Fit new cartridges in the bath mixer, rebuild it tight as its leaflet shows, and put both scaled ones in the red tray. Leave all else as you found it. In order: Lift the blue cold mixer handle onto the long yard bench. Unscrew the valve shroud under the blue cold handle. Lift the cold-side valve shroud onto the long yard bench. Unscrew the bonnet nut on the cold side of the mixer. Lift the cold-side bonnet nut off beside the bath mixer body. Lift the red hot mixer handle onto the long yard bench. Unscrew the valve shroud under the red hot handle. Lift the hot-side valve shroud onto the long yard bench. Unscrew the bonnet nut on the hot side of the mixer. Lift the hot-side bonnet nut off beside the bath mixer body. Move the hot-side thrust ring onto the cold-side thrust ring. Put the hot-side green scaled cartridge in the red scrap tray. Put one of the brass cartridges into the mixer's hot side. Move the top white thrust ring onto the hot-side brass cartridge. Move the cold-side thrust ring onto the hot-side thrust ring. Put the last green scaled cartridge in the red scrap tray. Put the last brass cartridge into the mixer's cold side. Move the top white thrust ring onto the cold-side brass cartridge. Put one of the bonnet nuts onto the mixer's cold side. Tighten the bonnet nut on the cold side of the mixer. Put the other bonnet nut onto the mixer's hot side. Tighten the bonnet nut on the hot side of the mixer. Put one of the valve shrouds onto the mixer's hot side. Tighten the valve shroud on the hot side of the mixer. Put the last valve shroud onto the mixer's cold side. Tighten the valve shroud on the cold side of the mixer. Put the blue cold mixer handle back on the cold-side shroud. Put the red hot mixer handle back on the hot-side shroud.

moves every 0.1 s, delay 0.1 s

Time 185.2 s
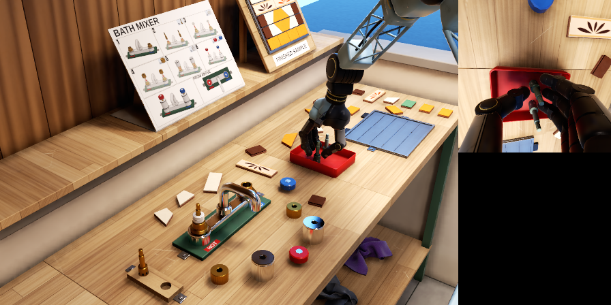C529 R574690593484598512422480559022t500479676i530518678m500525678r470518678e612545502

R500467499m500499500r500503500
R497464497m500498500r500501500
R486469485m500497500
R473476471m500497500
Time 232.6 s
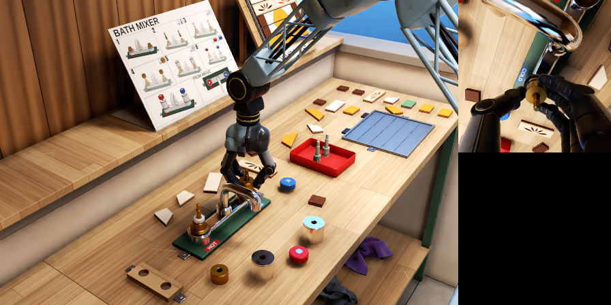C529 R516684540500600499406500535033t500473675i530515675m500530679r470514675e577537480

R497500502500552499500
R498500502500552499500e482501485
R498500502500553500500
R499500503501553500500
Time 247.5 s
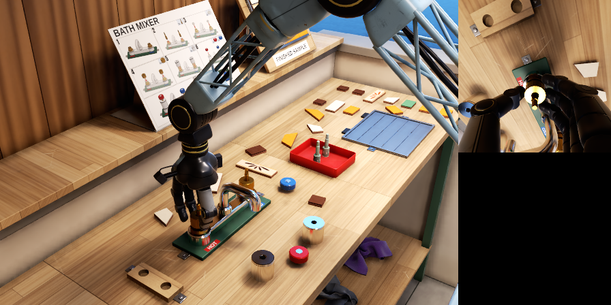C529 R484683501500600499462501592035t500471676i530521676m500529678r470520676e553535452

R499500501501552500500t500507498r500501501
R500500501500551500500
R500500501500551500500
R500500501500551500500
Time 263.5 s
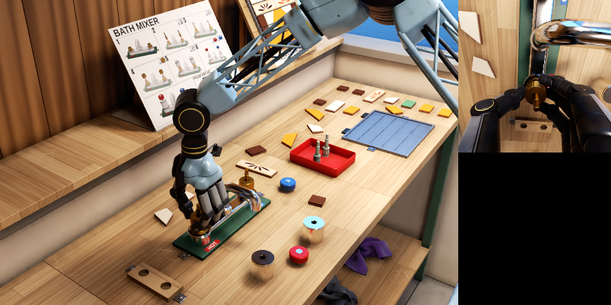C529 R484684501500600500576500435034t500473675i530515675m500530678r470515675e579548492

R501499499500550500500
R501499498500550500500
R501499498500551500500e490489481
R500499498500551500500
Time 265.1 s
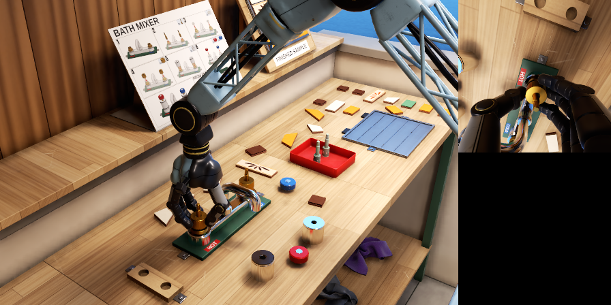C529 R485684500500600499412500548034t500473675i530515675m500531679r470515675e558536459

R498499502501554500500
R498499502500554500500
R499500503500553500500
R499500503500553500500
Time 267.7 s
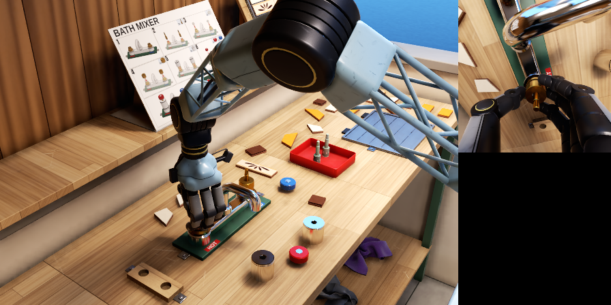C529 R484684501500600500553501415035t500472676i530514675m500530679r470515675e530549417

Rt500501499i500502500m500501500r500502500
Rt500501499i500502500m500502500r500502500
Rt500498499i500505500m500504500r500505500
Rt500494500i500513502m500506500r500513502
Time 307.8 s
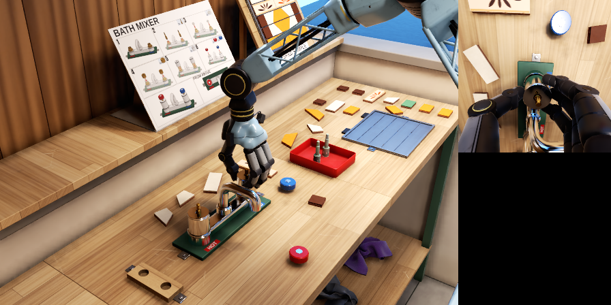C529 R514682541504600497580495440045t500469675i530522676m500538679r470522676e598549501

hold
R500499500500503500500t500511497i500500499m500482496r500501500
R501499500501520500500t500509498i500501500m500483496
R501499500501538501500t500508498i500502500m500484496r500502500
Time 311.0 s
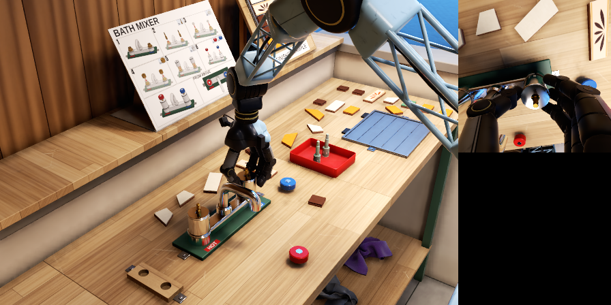C529 R515682540500600500585500553046t500466676i530524676m500535679r470524677e550541456

R501501501500550499500t500513497i500499500r500499500
R501501501500550500500
R501501501500549500500
R502501500499549500500t500511497m500487497
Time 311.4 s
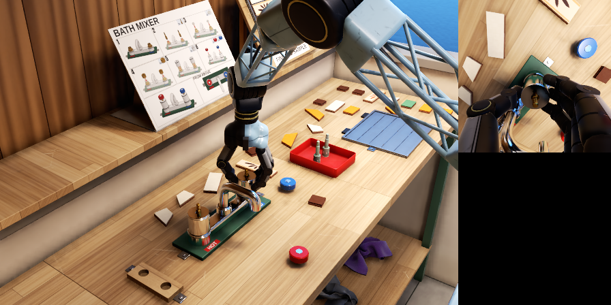C529 R515682540500600500599500484046t500466676i530524676m500535679r470523676e542545450

R502501501499548500500t500505499m500495499
R502501500500548500500t500499500i500501500m500500501r500501500e482517486
R501501500500542499500m500501500
R501501500500525499500t500499500i500502500r500502500
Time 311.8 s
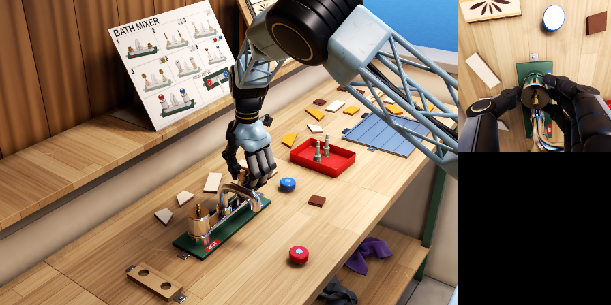C529 R515682540499600500565501424047t500465676i530523676m500536679r470523676e535551444

Ri500502500m500501499r500502500
Rt500498500i500503500m500502500r500503500
Rt500494500i500508501m500505500r500508501
Rt500490499i500513501m500507499r500514501
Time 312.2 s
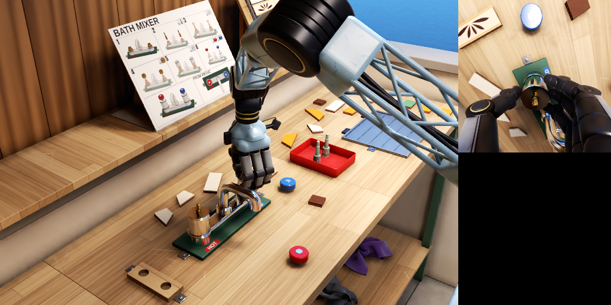C529 R515682541500600500546500411051t500463676i530526676m500537679r470525677e533554443

Rt500493499i500512501m500504499
R500500499500499500500t500498500i500508501m500501500r500508501
R500500499500486500500t500501500m500498500
R500500500500468500500r500502500
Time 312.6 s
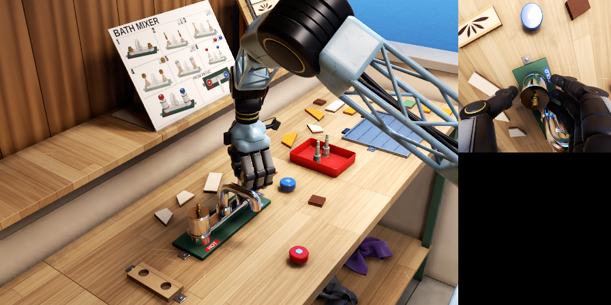C529 R515683540500600500547500412063t500456676i530538678m500543678r470538678e533553442

R501499501500456500500i500501500r500501500
R501500501500452500500
R500499500500451500500
R500499499500451500500
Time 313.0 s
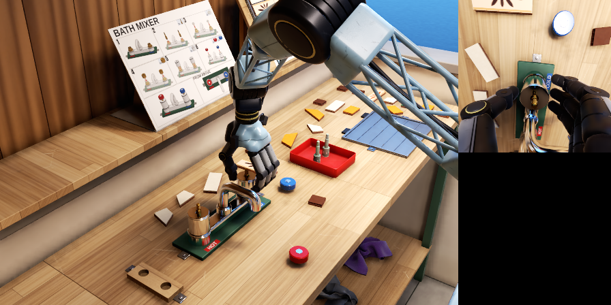C529 R515683540500600500587500450061t500457676i530540678m500541678r470540678e538549447

R500499500500451501500
R500500500500451500500
R500500500500451500500
R500500499500451500500
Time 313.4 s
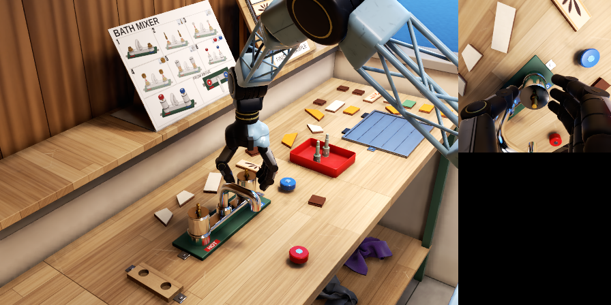C529 R515683540500600500598500519061t500457676i530540678m500541678r470540678e546543453

R500499500500450501500
R500499501500449500500
R500499500500449500500
R500499500500449500500
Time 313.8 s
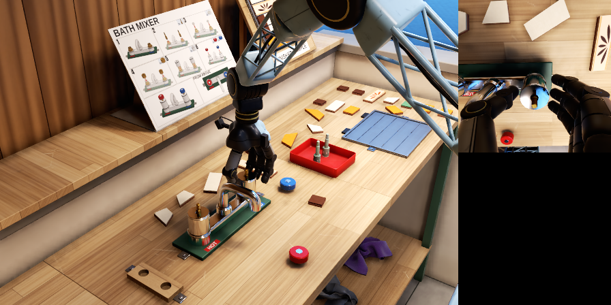C529 R515683540500600500560500580061t500457676i530540678m500541678r470540678e553540459

R501500500500449500500
R501500500500449500500
R500500500500449500500
R500499500500449500500
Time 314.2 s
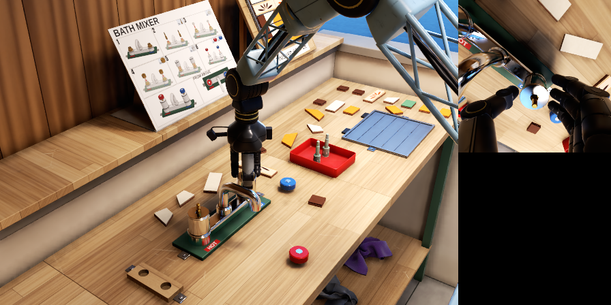C529 R515683540500600500490500599061t500457676i530540678m500541678r470540678e561537465

R500500500499449500500
R500500500499449500500e516498515
R500500500500449500500
R500500500500449500500
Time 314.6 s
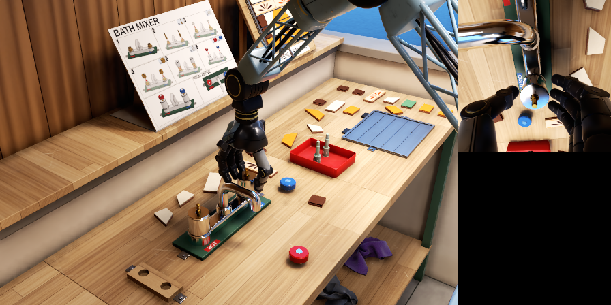C529 R515683540500600500425500566061t500457676i530540678m500541678r470540678e568536472

R501500500500449500500
R501500500500449500500
R500500500500449500500
R500500500500449500500
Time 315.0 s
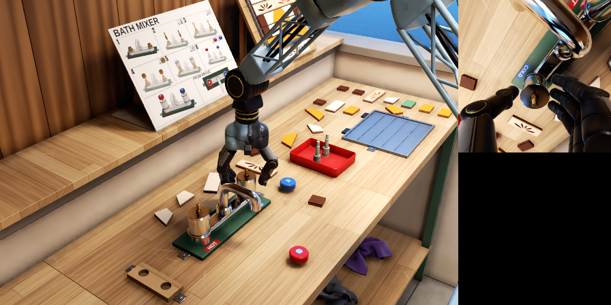C529 R515683540500600500400500498061t500457676i530540678m500541678r470540678e576536478

R500500500500449500500
R500499500500449500500
R500499500500449500500
R500500500500449500500
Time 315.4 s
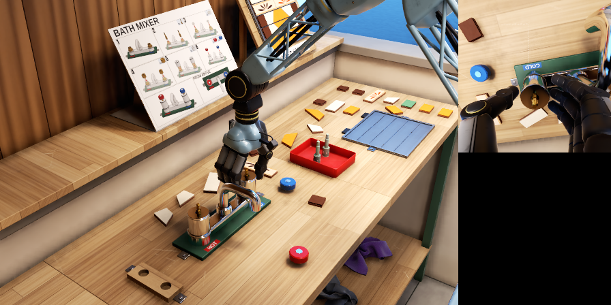C529 R515683540500600500428501430061t500457676i530540678m500541678r470540678e583538485

R500500500500449500500
R500500500500450500500
R500500500500450500500
R500500500500451500500
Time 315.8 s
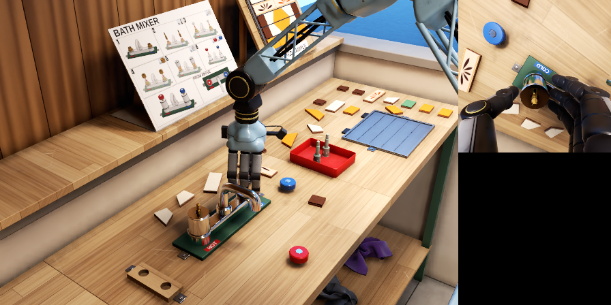C529 R515683540500600501494501400061t500457676i530540678m500541678r470540678e591540491

R500500500500451500500t500504500i500497500m500496500r500497500
R500500500500451500500t500507500i500493500m500493500r500493500
R500500500500454500500t500510500i500490500m500490500r500490500
R500500500500471500500t500503500i500499500m500499500r500499500
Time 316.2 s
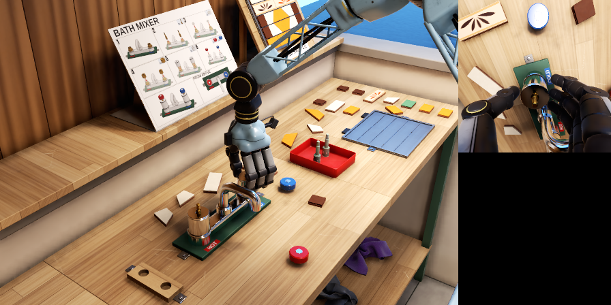C529 R515682540500600500562500421055t500459676i530538678m500538678r470537678e598544498

R500500500500489500500t500506498i500499499m500497499r500498499
Rt500514496i500496499m500492498r500495499
Rt500522494i500490498m500487497r500490498
R500500499500504500500t500520494
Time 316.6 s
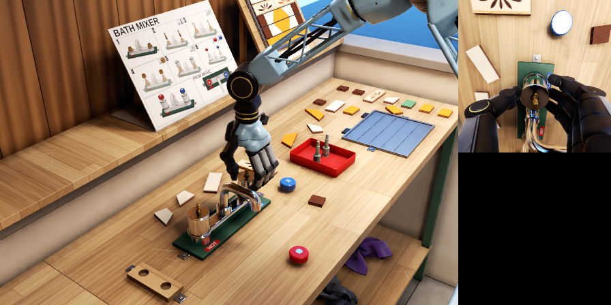C529 R515683540500600500580500440048t500465675i530531677m500536678r470531677e601546500

R501499499500520500500t500521493i500491498m500483496r500492498
R501499498499538500500t500521494r500494499
R501499498500548500500m500481496
R501499498500551500500r500498500
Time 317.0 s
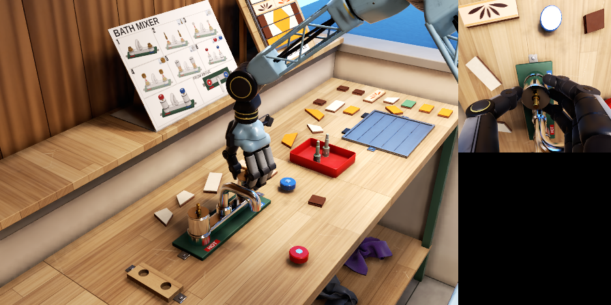C529 R515683541500600500562500421047t500466675i530522675m500536678r470523676e598545498

R501500498500551500500t500520494
R500500498500551500500t500519494
R500500498500552500500t500518495i500500501m500482497r500499500
R499500498500553500500t500517495
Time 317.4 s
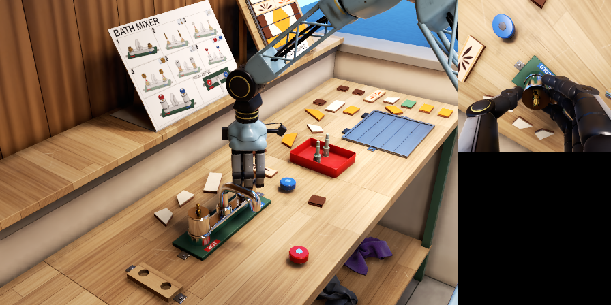C529 R515683541500600500494500400047t500467675i530521675m500537678r470523676e591541492

R499500498500553500500i500501500m500482496
R498500498501552500500t500516496m500482496
R498500498501552500500t500515496i500501500
R498500499500552500500m500483497r500500499
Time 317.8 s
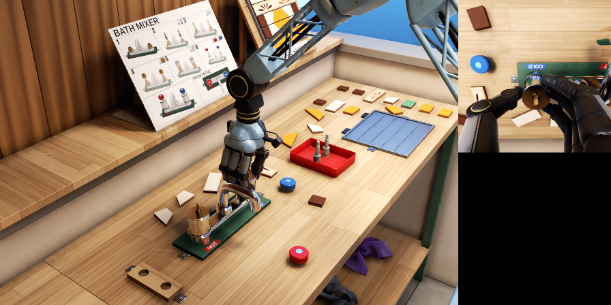C529 R516683540500600500428500431047t500467675i530522676m500537679r470523676e584538485

R498500500500553500500i500501501
R498500500500553500500
R497500500500553500500
R498500501500552500500
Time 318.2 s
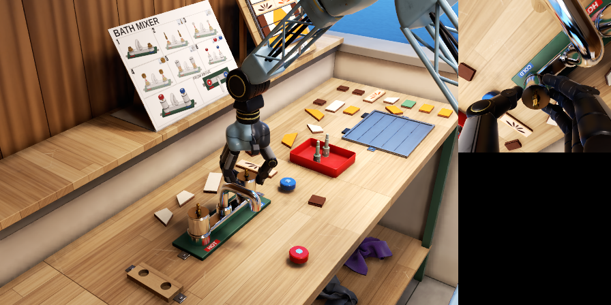C529 R516683540500600500400500498047t500466676i530523676m500537679r470523676e576536478

R498500501500552500500
R498500502500553500500
R498500502500553499500
R499500502500552499500
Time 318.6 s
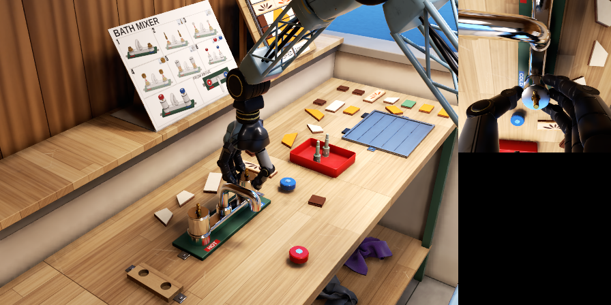C529 R515683540500600499425500567047t500466676i530523676m500536679r470523675e569536472

R499501502501552500500
R500501502501553500500
R500500503500553500500
R501501503499553500500
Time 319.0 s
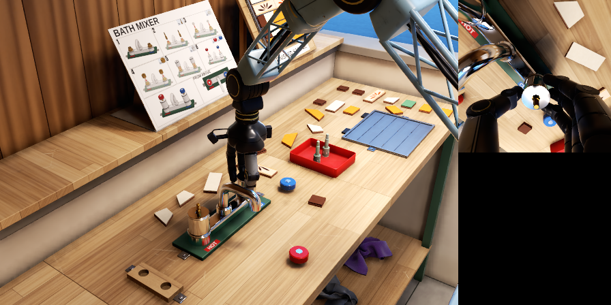C529 R515683540500600500490500600047t500466676i530523676m500537679r470523675e561537465

R501501502500553500500
R501501502500552499500
R502501502500552499500
R502501502500551500500
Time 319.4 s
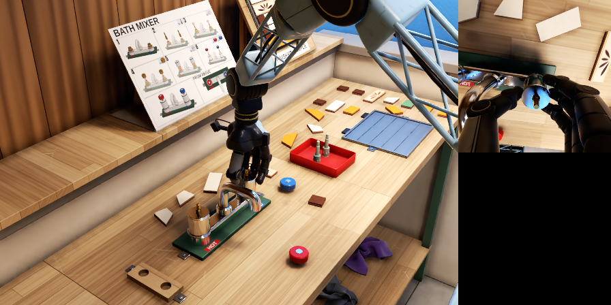C529 R514683540500600500561500580047t500466676i530523676m500537679r470523675e553540459

R503501501500551500500
R503501501499551500500
R503501501499551500500
R503501500500550500500
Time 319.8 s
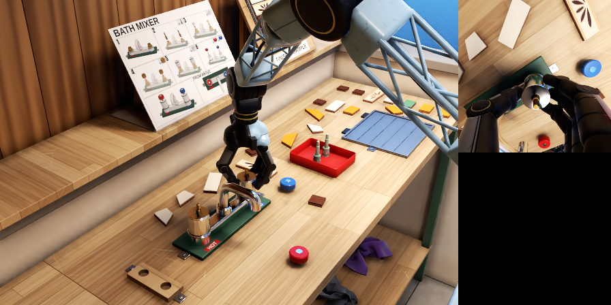C529 R514683540500600500599500510047t500466676i530523676m500536679r470523675e544545452

R502501499500550500500e480514483
R502501499500551500500t500512497m500487497r500500501
R502501499500550500500t500505499m500495499r500500501
R502501499500549500500t500499500m500500501r500500499
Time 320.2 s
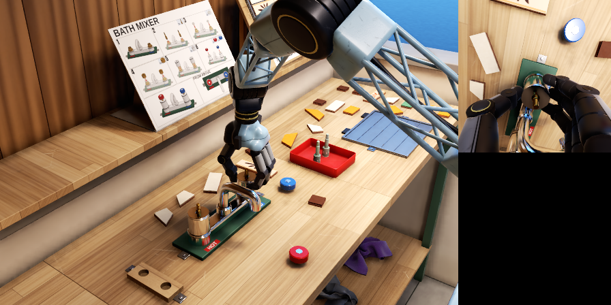C529 R515683541500600500587500450047t500466676i530523676m500536679r470523676e538549447

R501501499500541500500i500501500m500501500r500501499
R501501499500524500500i500502500m500501500
R501501500t500500499m500501499r500502500
Rt500499500i500503500m500503500r500503501
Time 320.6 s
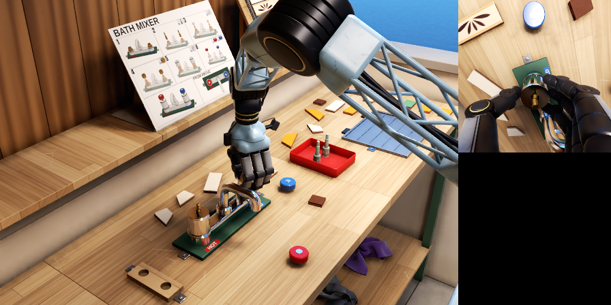C529 R515683540500600500547501412051t500463676i530524676m500537679r470524675e533553443

Rt500494500i500509501m500506500r500510502
Rt500492500i500514501m500506500r500513502
R500499500500491500500i500512501m500503499r500512501
R500499500500474500500t500498500i500508501m500500499r500508501
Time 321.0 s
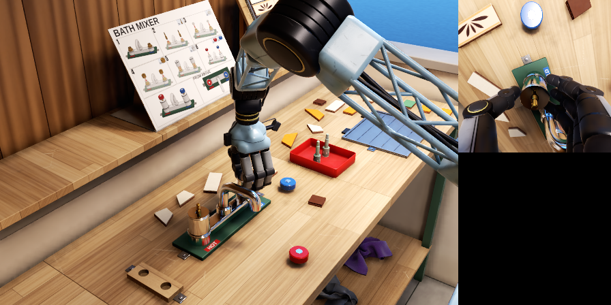C529 R515683540500600500548500412061t500458676i530535677m500543679r470534677e533553443

R500500500500459500500m500498500
R501500500500453500500m500498500
R500499500500452500500
R500499500500453500500
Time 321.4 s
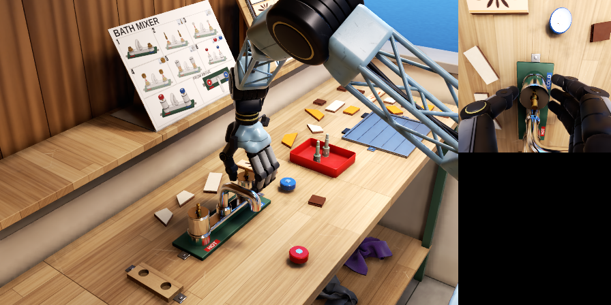C529 R515683540500600500584500446061t500457676i530540678m500541678r470540678e538549447

R500499500500452500500
R500500500500451500500
R500500500500451500500
R500500500500451500500
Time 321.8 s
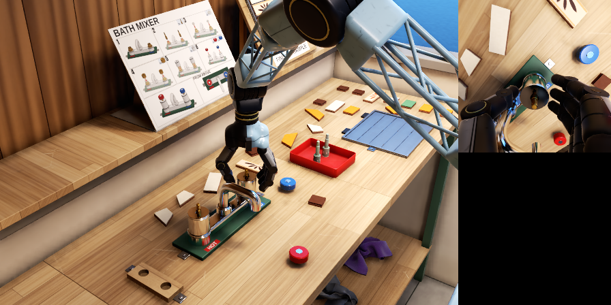C529 R515683540500600500599500513061t500457676i530540678m500541678r470540678e545544452

R500499500500451500500
R500499500500450501500
R500500500500449501500e517493514
R501500500500449500500
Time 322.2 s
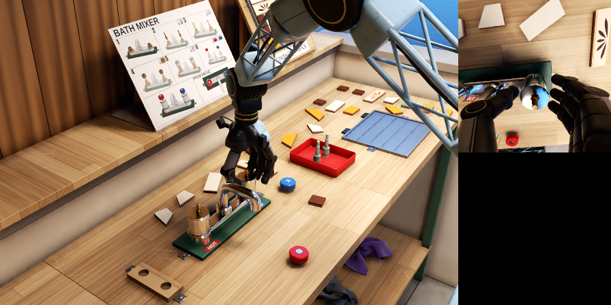C529 R515683540500600500559500581061t500457676i530540678m500541678r470540678e554540460

R500499499500449500500
R500499500500449500500
R501500501500449500500
R500500500500449500500
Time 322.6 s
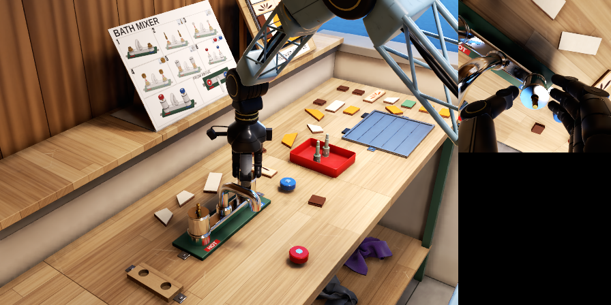C529 R515683540500600500497500600061t500457676i530540678m500541678r470540678e559538464

R500499500500449500500
R500499500500449500500
R500500500500449500500
R500500500500449500500
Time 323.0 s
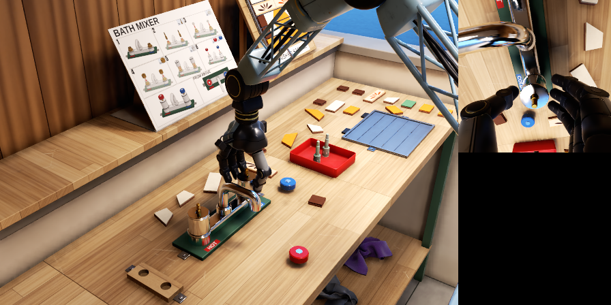C529 R515683540500600500430500572061t500457676i530540678m500541678r470540678e567536471

R501500500500449500500
R501500500500449500500
R500500500500449500500
R500500500500449500500
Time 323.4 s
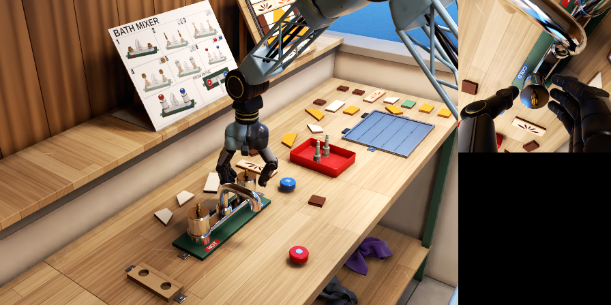C529 R515683540500600500400500505061t500457676i530540678m500541678r470540678e575536477

R500500500500449500500
R500500500500449500500
R500500500500449500500
R500500500500449500500
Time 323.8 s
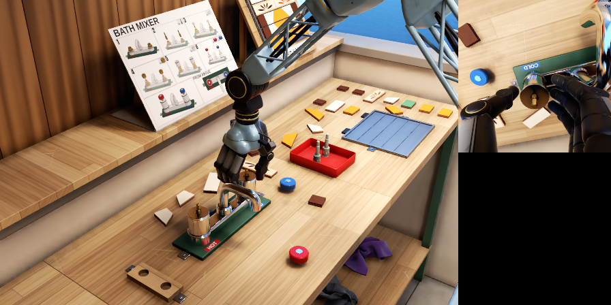C529 R515683540500600500423500436061t500457676i530540678m500541678r470540678e583538484

R500500500500449500500
R500500500500449500500
R500500500500450500500
R500499500500451500500
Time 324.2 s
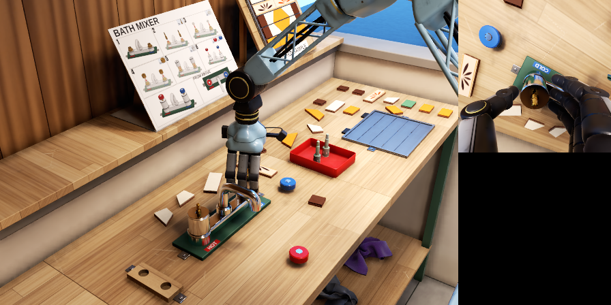C529 R515683540500600500487500401061t500457676i530540678m500541678r470540678e590540491

R500500500500451500500t500502500i500498500m500498500r500498500
R500500500500451500500t500506500i500494500m500494500r500495500
R500500500500451500500t500509500i500491500m500491500r500491500
R500500500500463500500t500511500i500489500m500489500r500489500
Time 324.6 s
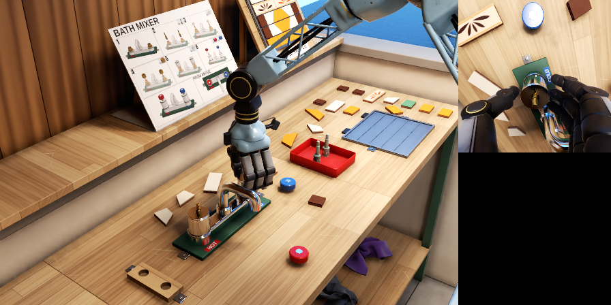C529 R515683540500600500556500417057t500458676i530538678m500539678r470538678e597544497

R500500500500483500500t500511500i500495500m500490500r500490500
R500500500500496500500t500499500i500495500m500501500r500495500
Rt500502499i500499500m500497499r500501500
Rt500511497i500495499m500492498r500498499
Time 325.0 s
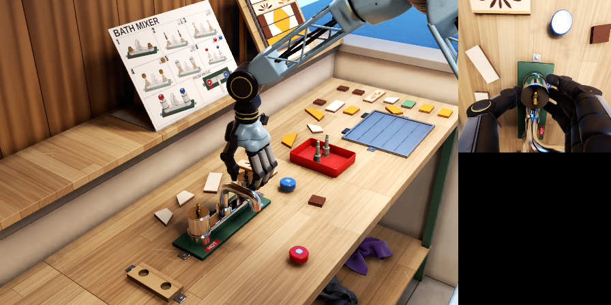C529 R515683540500600500580500440048t500464677i530528678m500536679r470527678e601547500

R500501499500513500500t500520494i500492497m500488497r500493498
R500500499500532500500t500524492i500490497m500485496r500490497
R501500499500545500500
R501500499500550500500t500522493i500495499m500483496r500495499
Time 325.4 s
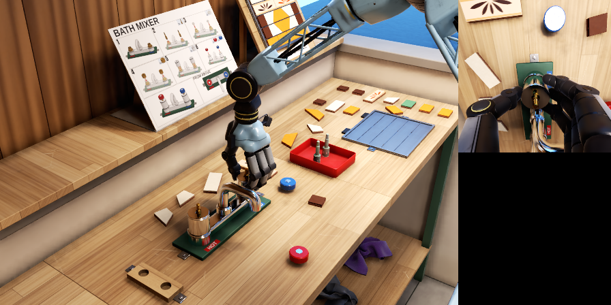C529 R515683541500600500566500425045t500467675i530521676m500535678r470522676e599545499

R501500498500551500500m500482496
R501500498500551500500
R500500498500551500500m500481496r500497499
R500500498500552500500
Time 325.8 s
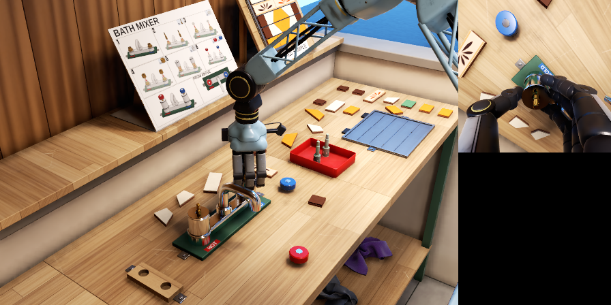C529 R515683541500600500492500400045t500468675i530519675m500536678r470520676e590541491

R499500498500552500500
R499500498501552500500
R499500498501552500500
R498500499500552500500
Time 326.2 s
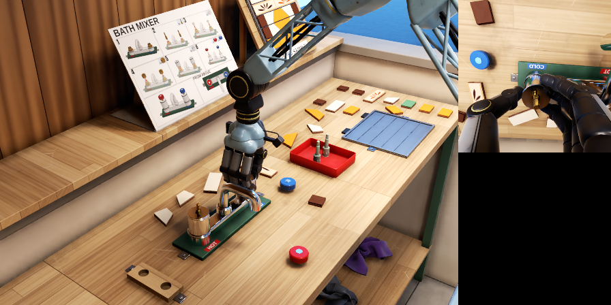C529 R515683541500600500433500426045t500468675i530519676m500536679r470520676e585538486

R498500499500552500500
R498500500500553500500
R498500500500553500500
R498500500500552500500
